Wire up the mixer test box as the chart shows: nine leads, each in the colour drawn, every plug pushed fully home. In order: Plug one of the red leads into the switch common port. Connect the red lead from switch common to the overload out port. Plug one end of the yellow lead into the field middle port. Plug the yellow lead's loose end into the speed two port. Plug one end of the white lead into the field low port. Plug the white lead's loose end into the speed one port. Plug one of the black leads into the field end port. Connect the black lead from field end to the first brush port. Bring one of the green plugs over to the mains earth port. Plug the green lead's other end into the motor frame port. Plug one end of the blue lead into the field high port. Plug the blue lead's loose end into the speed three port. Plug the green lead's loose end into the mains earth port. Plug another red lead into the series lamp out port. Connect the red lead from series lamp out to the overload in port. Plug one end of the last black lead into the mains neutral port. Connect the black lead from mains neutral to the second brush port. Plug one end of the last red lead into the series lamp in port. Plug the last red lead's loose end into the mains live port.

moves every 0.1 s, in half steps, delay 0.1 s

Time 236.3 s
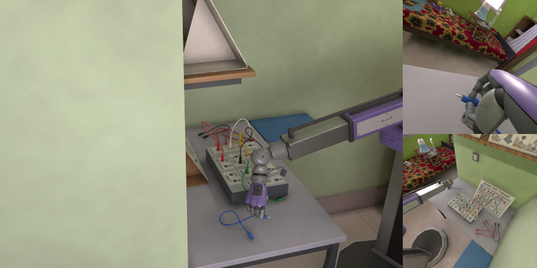C528 R554765583509600501472504404000t517537604i520556603m507532570r492529565l483531557e577707617

R487372493501498508500
R487374491503496510500
R487374491503496512500
R487374491503496514500
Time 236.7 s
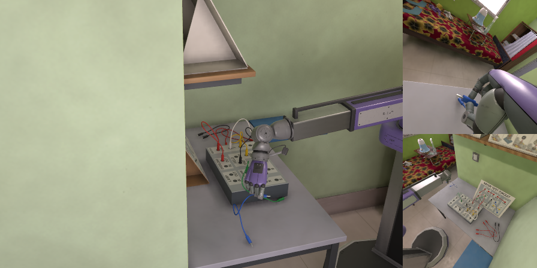C528 R550736581502600503474503403000t517537604i520556603m507532570r492529565l483531557e577684615

R489374493503496514500
R489374493502496516500
R491374493504494519500
R490376499504494519500t504518487
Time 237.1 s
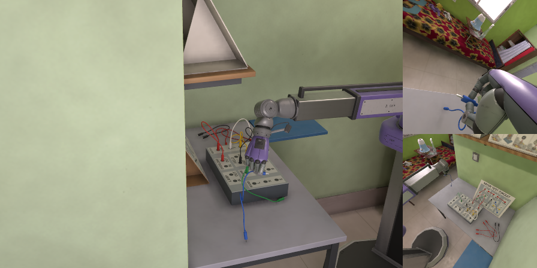C528 R548713579492600505476503403000t517537604i520556603m507532570r492529565l483531557e579662613

R485378508504494521500
R476400538504494521500
R466434575504494523500
R457468602502494522500
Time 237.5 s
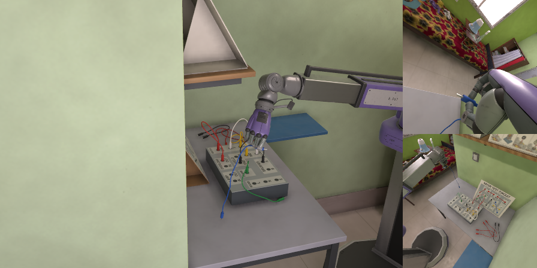C528 R542690586475597507481503402000t517537604i520556603m507532570r492529565l483531557e580646618

R454488614502494522500
R451498618504494523500
R451500618503494524500
R454504616503494524500
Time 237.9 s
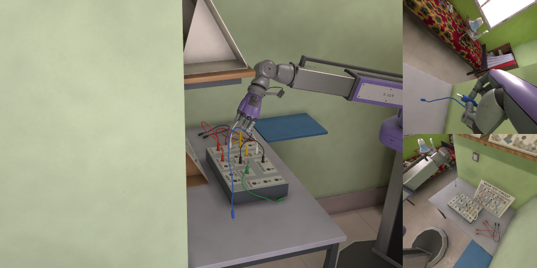C528 R533688606462592507484501401000t517537604i520556603m507532570r492529565l483531557e576647638

R456510616504496523500
R463536601504496523500
R478574574502496520500
R496600560502496520500
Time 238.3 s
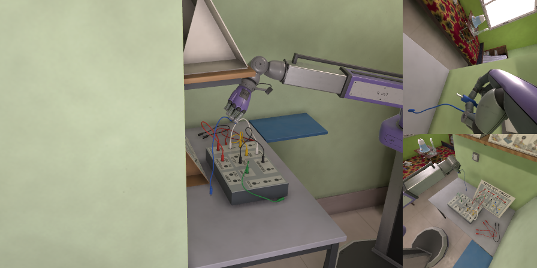C528 R524693628447585507488501401000t517537604i520556603m507532570r492529565l483531557e575656655

R508606561502496520500
R516590576502496518500
R520570595502496516500t504519486i503485490
R521552611503496514500
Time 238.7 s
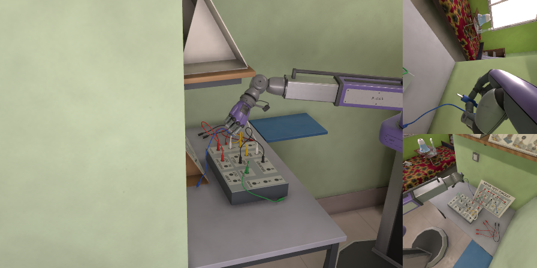C528 R524713642436577506491500400000t517537604i520556603m507532570r492529565l483531557e582675669

R520540619501496514500
R520534621501498512500
R518534620501498508500
R516544616501498506500
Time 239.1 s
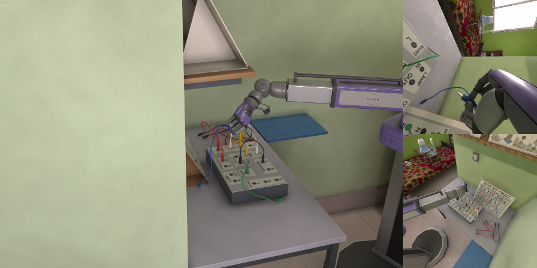C528 R528722666429570505494500400000t519537604i519556604m507532570r492529565l483531557e588685690

R511554610
R508572591500500502500
R505594571
R501604544
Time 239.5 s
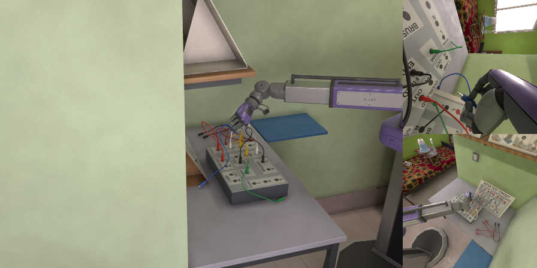C528 R530738689427568503495499400000t519537604i519556604m507532570r492529565l483531557e589698707

R500602522502502500500
R501590510
R502572502t501519488i504483487
R502546498
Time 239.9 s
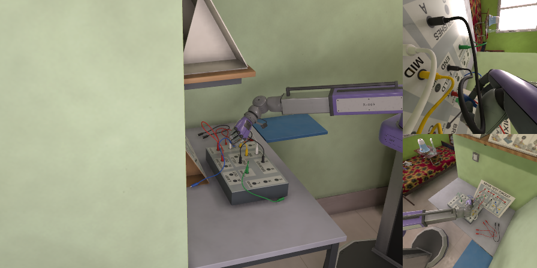C528 R530757692427568504494500400000t519537604i519556604m507532570r492529565l483531557e588714710

R502520498
R502504498
hold
hold
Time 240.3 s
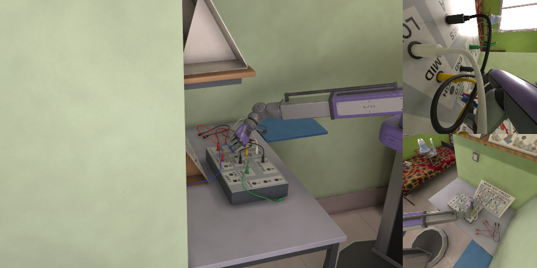C528 R530760692427568504494500400000t517537605i519556603m507532570r492529565l483531557e588717710

hold
hold
R500498498
R500498496
hold
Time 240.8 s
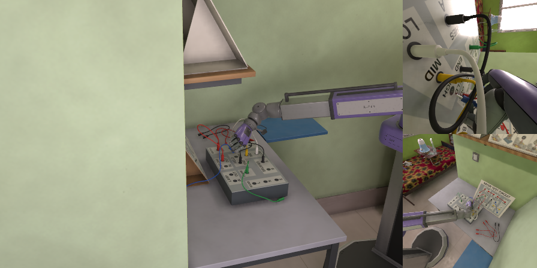C528 R530759692427568504494500400000t517537605i519556603m507532570r492529565l483531557e588717709

hold
hold
R502506496
R503512492
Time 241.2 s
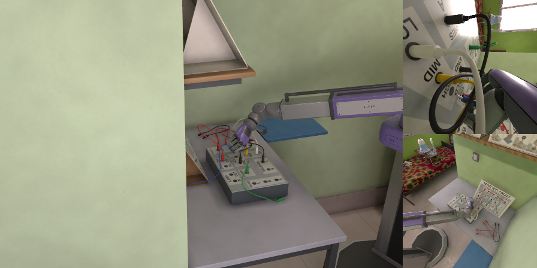C528 R530760691427568504494500400000t517537605i519556603m507532570r492529565l483531557e588717709

R501512492
R500508496
R502508498
R502508500
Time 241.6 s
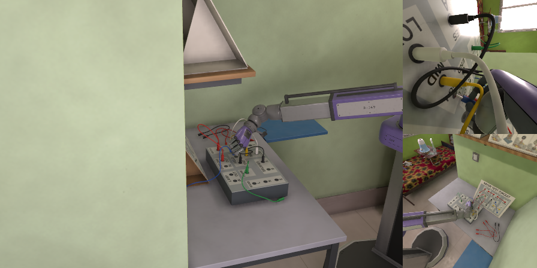C528 R530762691427568504494499400000t516537605i519556603m507532570r492529565l483531557e588719708

R504504500
R508502501
R510500499
R510500499
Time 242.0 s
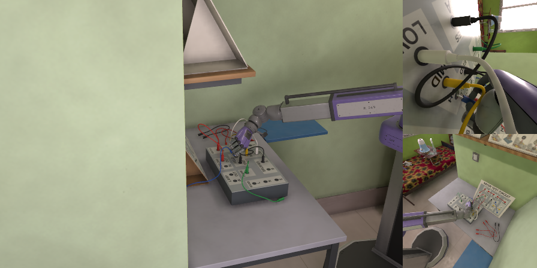C528 R531763691427568504494499400000t516537605i519556603m507532570r492529565l483531557e589719709

R512498501
R514500501
R514502501
R514502501
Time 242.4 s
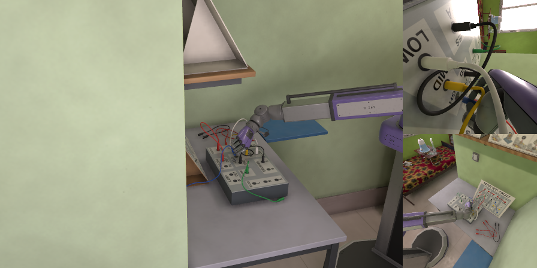C528 R533762691427568504494499400000t515537605i519556603m507532570r492529565l483531557e591719709

R514504501
R514504499
hold
hold
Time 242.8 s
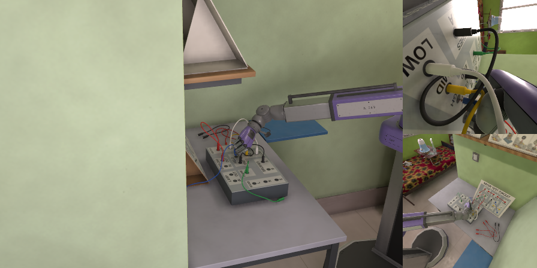C528 R535762691427568504494500400000t515537605i519556604m507532570r492529565l483531557e593719709

hold
R504502500
hold
R506506501
R508508501
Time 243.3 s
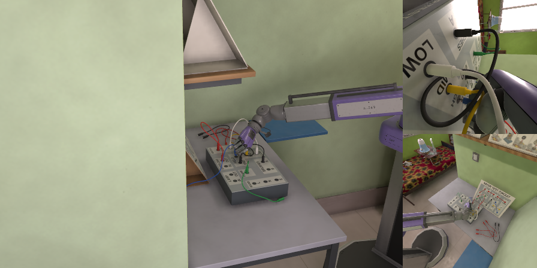C528 R535762691427568504494500400000t515537605i519556604m507532570r492529565l483531557e593719709

R508510501
R504510500
R504512500
R502514500
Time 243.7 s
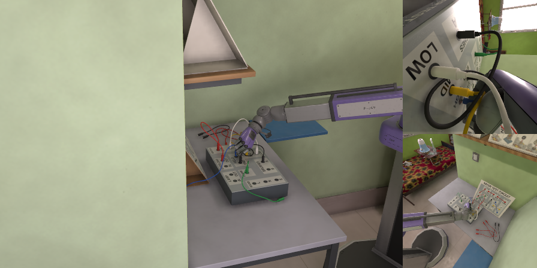C528 R535764691427568504494500400000t515537605i519556604m507532570r492529565l483531557e593720709

R502516500
R502516500
hold
hold
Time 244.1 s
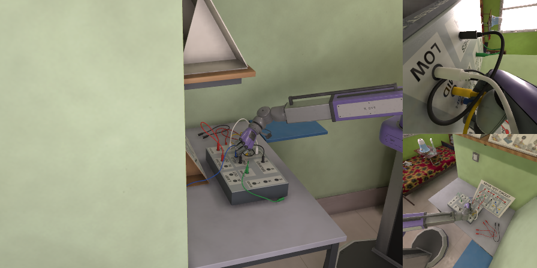C528 R536765692427568504494499400000t514537604i519556604m507532570r492529565l483531557e594721709

hold
hold
R500504500t505518487
R500502500t505512492i503490492m500500503r499500502l500500502
Rt503499498i500502499m500502511r500499506l500500505
